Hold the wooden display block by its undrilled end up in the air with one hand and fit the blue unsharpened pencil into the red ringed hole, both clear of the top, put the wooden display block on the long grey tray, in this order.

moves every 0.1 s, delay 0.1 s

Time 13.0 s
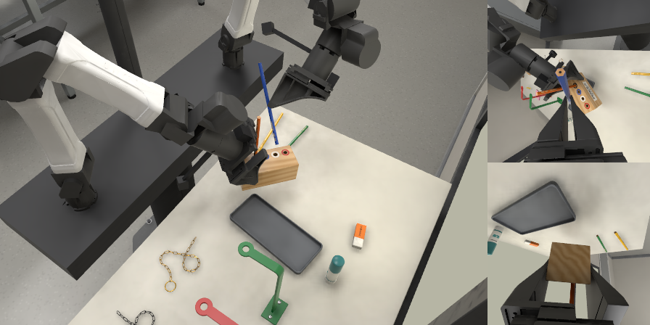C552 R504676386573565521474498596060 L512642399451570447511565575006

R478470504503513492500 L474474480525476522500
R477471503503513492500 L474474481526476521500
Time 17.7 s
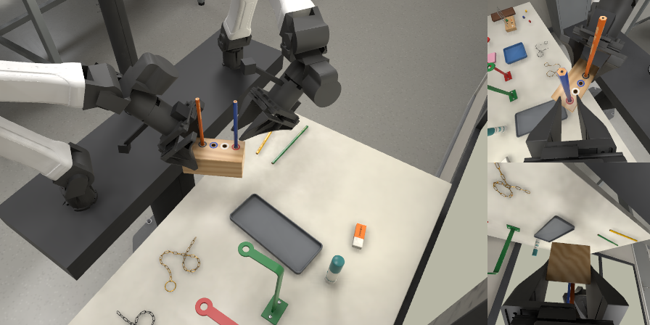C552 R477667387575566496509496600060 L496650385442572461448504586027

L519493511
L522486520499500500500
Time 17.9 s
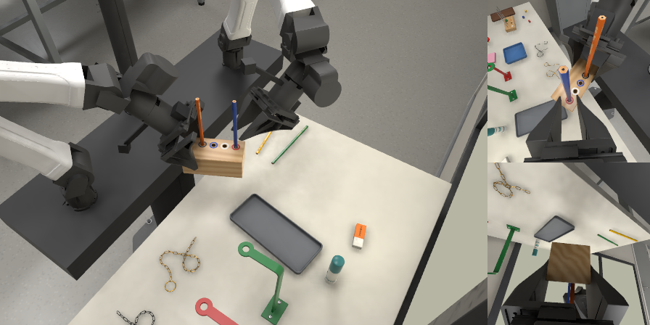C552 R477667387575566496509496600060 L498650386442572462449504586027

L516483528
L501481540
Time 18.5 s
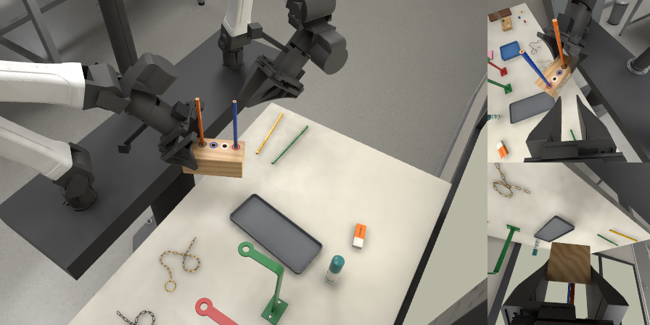C552 R477667387575566496509496600060 L498642408443572461448505586027

L477493556
L484496538
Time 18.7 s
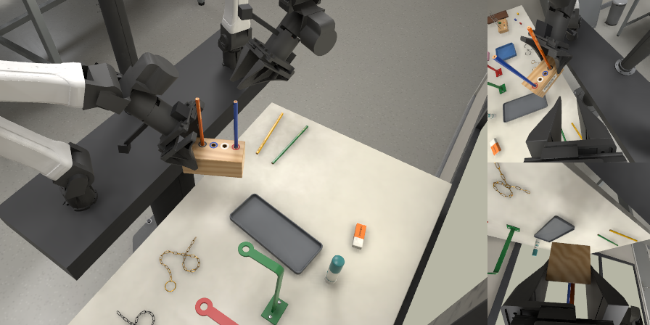C552 R477667387575566496509496600060 L495641417443572461448505585027

L492498518
hold
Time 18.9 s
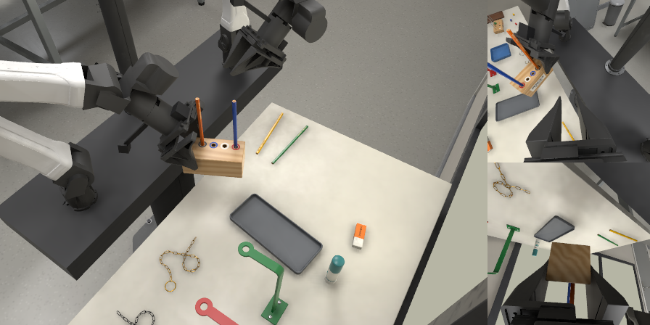C552 R477667387575566496509496600060 L491640426443572461448505586027

hold
R522478497503507491500
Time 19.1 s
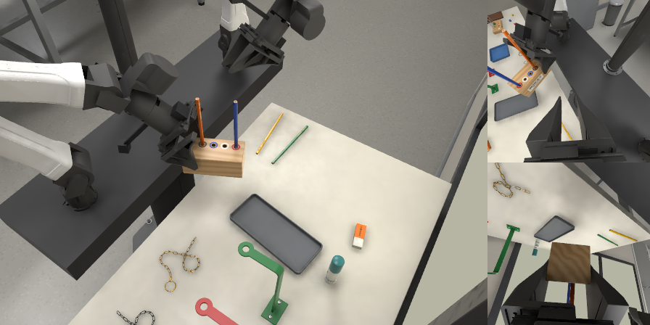C552 R477667387575566496509496600060 L491640426443572461448505586027

R533478492502513492500
R544478488502518492500
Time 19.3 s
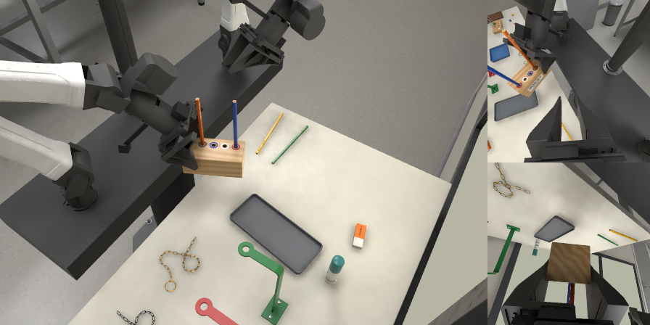C552 R478667387575566495510496599060 L491640426443572461448505586027

R551479484502521491500
R555481482503522489500
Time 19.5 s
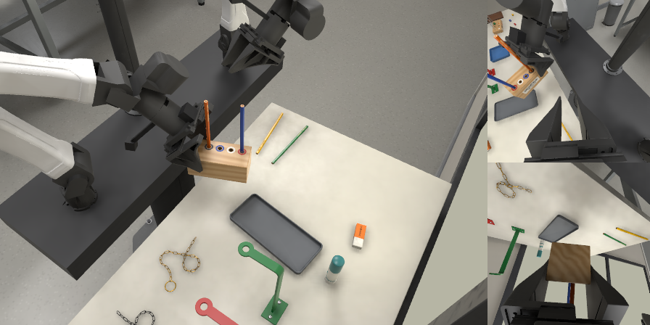C552 R482667385573567488519497598060 L491640426443572461448505586027

R557485480502523489500
R557493479502523490500
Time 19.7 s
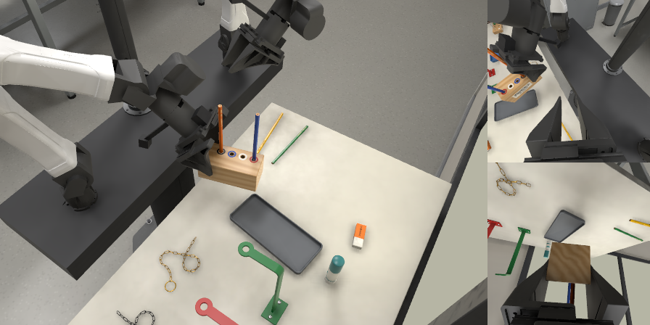C552 R489667381571567479531496595060 L491640426443572461448505586027

R556502478501523490500
R557516475501523491500
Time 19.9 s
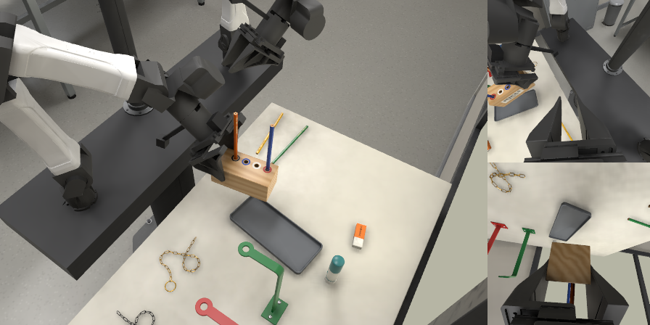C552 R497669378568567471543496590060 L491640426443572461448505586027

R557530473500523491500
R547543473500519492500
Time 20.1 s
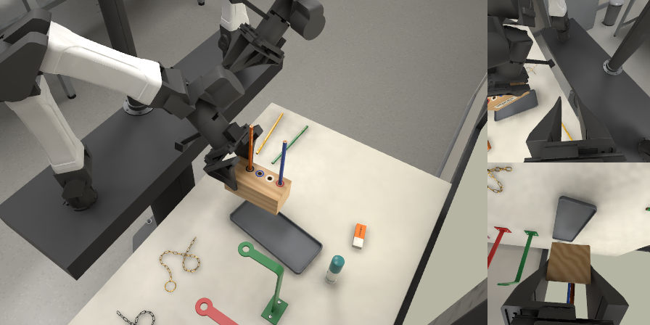C552 R504675374564567462554495584060 L491640426443572461448505586027

R534547476499515493500
R522528483
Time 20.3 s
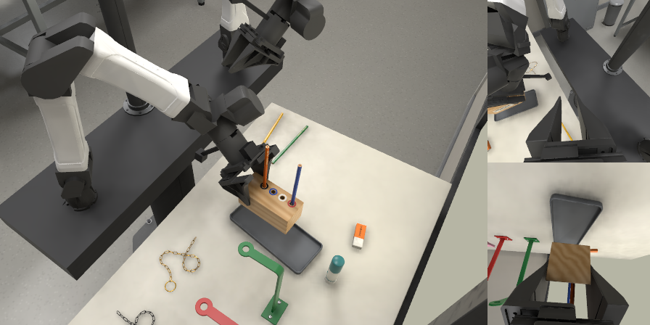C552 R511686370559567456564495577060 L491640426443572461448505586027

R516505489498506493500
hold
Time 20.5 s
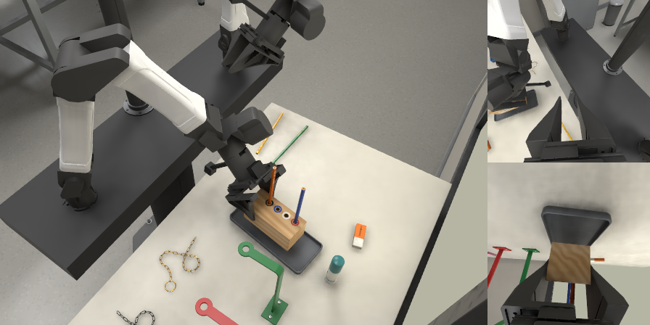C552 R514695367556568453567496574060 L491640426443572461448505586027

R513487494
R513488494
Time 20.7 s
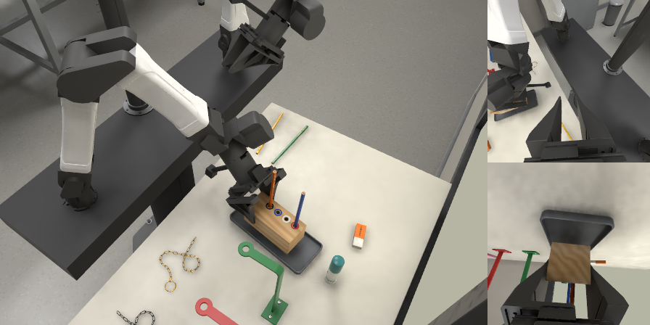C552 R514696367556568453568496574060 L491640426443572461448505586027

R512492496498503493500
R511498497497502494500
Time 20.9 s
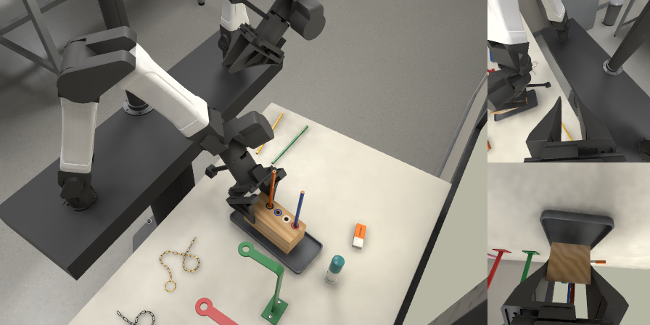C552 R514696367556568453568496574060 L491640426443572461448505586027

R511501497
R511502497
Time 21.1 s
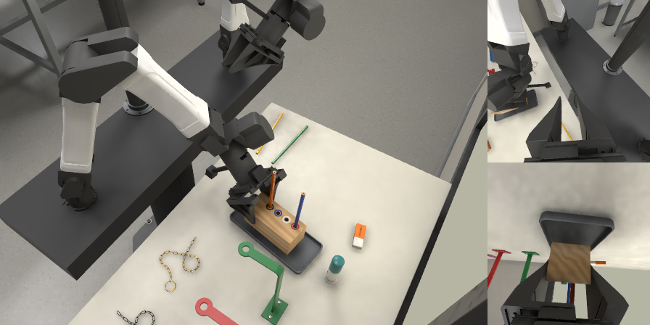C552 R514698368556569453567496574060 L491640426443572461448505586027

R510502497498501494500
R507503498498501495500
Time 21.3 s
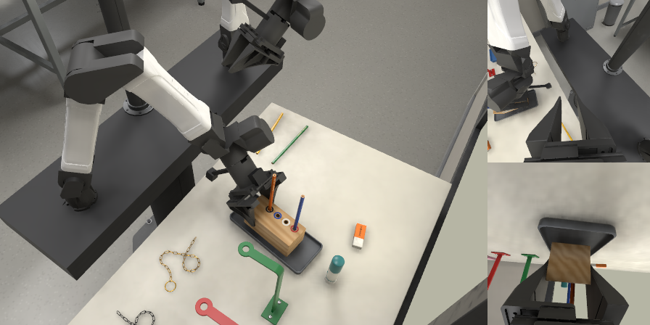C552 R514701368555569453567497574060 L491640426443572461448505586027

R503505499498500498500
R497509499499500501500
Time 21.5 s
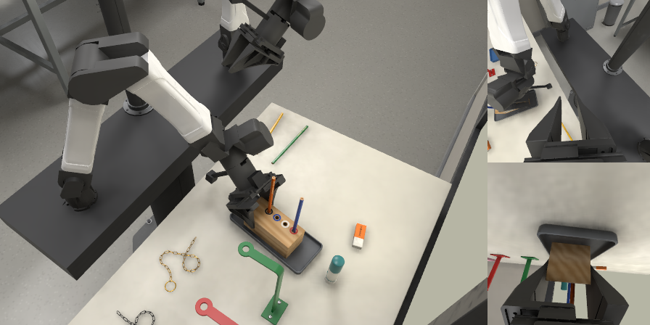C552 R514702368556568453567496574060 L491640426443572461448505586027

R496510499499500502500
hold
